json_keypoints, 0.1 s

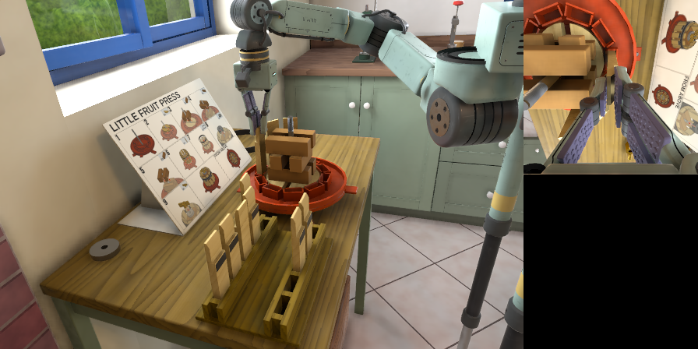R 650 -45 962, 1 0 -100, 100 0 1, 7. Base. Camera 329 721 1259, 35 -82 -46, -93 -36 -7
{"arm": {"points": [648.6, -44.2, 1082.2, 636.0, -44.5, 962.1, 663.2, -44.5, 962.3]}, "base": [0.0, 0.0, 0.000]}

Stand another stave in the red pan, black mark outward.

{"arm": {"points": [648.4, -44.1, 1079.1, 628.4, -44.4, 959.0, 670.6, -44.4, 959.3]}}
